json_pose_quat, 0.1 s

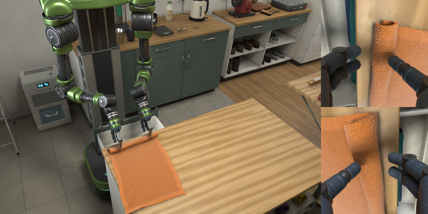R 426 -92 842, 22 0 -97, -97 1 -22, 39, tips 0 -29 145, 12 27 147, -12 27 147. L 416 92 842, 23 0 -97, 97 -1 23, 39, tips 0 29 145, 12 -27 146, -12 -27 146. Base. Camera 1425 -376 1901, -69 37 -62, 46 89 2
{"right": {"position": [0.426, -0.092, 0.842], "rotation": [0.080, -0.701, 0.704, -0.079], "gripper": 0.039, "thumb": [0.000, -0.029, 0.145], "index": [0.012, 0.027, 0.147], "middle": [-0.012, 0.027, 0.147]}, "left": {"position": [0.416, 0.092, 0.842], "rotation": [0.083, 0.707, 0.698, 0.081], "gripper": 0.039, "thumb": [0.000, 0.029, 0.145], "index": [0.012, -0.027, 0.146], "middle": [-0.012, -0.027, 0.146]}, "base": [0.000, 0.000, 0.000]}

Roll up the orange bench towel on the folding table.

{"right": {"position": [0.426, -0.092, 0.833], "rotation": [0.061, -0.703, 0.706, -0.060], "thumb": [0.000, -0.028, 0.145]}, "left": {"position": [0.416, 0.092, 0.833], "rotation": [0.064, 0.708, 0.700, 0.062]}}
